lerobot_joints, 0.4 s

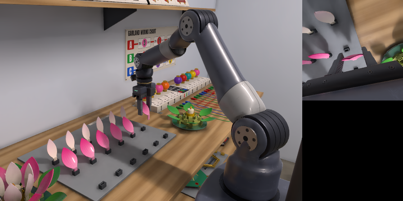R joints 21 51 63 -1 68 -19, 572 -200 92, -4 0 -100, -3 -100 0, 51. Torso joints 470. Base. Camera -26 664 525, 51 -79 -34, -83 -56 4
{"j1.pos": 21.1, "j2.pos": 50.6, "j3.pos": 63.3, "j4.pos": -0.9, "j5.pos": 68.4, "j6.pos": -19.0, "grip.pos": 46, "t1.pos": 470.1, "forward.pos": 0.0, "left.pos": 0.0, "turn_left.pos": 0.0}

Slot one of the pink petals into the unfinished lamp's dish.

{"j1.pos": 32.9, "j2.pos": 49.5, "j3.pos": 60.5, "j4.pos": -0.1, "j5.pos": 71.2, "j6.pos": -16.2, "grip.pos": 42, "t1.pos": 470.1, "forward.pos": 0.0, "left.pos": 0.0, "turn_left.pos": 0.0}
